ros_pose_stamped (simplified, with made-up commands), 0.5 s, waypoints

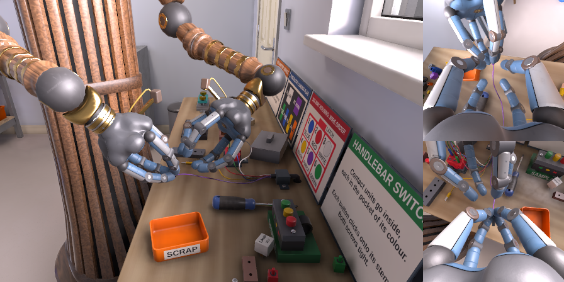R 515 3 918, 16 65 -75, 55 -69 -47, 5, tips 0 -11 179, 11 1 180, 1 13 180, -13 -1 180. L 518 68 931, -1 -84 -54, -94 -18 29, 52, tips 0 36 179, 35 0 179, 0 -36 179, -35 0 179. Base. Camera 1070 -254 1275, -75 51 -43, 57 82 -1
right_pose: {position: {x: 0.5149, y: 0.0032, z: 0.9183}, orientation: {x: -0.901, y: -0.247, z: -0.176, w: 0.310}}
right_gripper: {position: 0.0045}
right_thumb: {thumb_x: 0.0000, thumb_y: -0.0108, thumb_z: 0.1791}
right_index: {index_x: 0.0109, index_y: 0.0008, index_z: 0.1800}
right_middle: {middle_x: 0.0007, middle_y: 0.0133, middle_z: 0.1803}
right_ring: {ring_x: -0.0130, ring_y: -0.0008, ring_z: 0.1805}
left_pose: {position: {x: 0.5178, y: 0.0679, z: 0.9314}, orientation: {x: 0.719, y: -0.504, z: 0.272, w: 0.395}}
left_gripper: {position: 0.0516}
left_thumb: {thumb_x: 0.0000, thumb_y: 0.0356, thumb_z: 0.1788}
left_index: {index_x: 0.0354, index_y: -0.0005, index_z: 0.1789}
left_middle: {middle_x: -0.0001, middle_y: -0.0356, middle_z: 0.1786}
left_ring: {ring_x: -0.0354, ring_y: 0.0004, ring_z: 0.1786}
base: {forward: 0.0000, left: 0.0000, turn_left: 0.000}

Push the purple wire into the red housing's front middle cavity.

right_pose: {position: {x: 0.5152, y: 0.0031, z: 0.9180}, orientation: {x: -0.901, y: -0.247, z: -0.176, w: 0.310}}
right_gripper: {position: 0.0000}
right_thumb: {thumb_x: 0.0000, thumb_y: -0.0066, thumb_z: 0.1766}
right_index: {index_x: 0.0050, index_y: 0.0017, index_z: 0.1764}
right_middle: {middle_x: -0.0019, middle_y: 0.0044, middle_z: 0.1763}
right_ring: {ring_x: -0.0041, ring_y: 0.0014, ring_z: 0.1761}
left_pose: {position: {x: 0.5250, y: 0.0547, z: 0.9042}, orientation: {x: 0.716, y: -0.505, z: 0.278, w: 0.395}}
left_gripper: {position: 0.0337}
left_thumb: {thumb_x: 0.0000, thumb_y: 0.0251, thumb_z: 0.1789}
left_index: {index_x: 0.0255, index_y: -0.0005, index_z: 0.1790}
left_middle: {middle_x: -0.0001, middle_y: -0.0271, middle_z: 0.1787}
left_ring: {ring_x: -0.0269, ring_y: 0.0004, ring_z: 0.1787}
